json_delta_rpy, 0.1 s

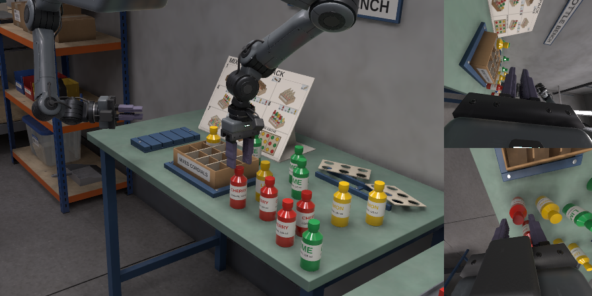R 268 -180 136, 0 0 -100, 100 0 0, 44. L 200 236 170, 82 -57 0, 0 0 100, 14. Base. Camera -601 -1205 704, 58 73 -37, 79 -61 3

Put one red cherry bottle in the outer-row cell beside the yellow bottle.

{"right": {"position": {"x": 0.0, "y": 0.0, "z": -1.0}}}
